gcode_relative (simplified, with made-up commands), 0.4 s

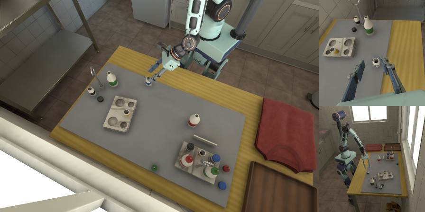R 446 -43 125, 45 -41 -79, -68 -74 0, 54. Base. Camera 792 343 803, -32 -29 -90, -71 71 2

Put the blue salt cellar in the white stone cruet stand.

G91 G1 X-8.3 Y-6.7 Z-16.8 A0.1 B-0.1 C-0.5 S53.9
